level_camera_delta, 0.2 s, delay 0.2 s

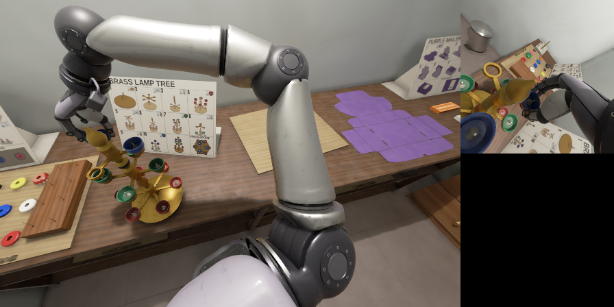R -301 259 240, 0 100 0, -98 0 -21, 34, tips 12 15 104, 20 61 106, 5 61 106, -8 36 47. Base. Head -31 54. Camera 557, 0 81 59, 100 0 0

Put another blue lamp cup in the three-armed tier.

R499494500500500500502t500499500i500502500m500502500r500500500
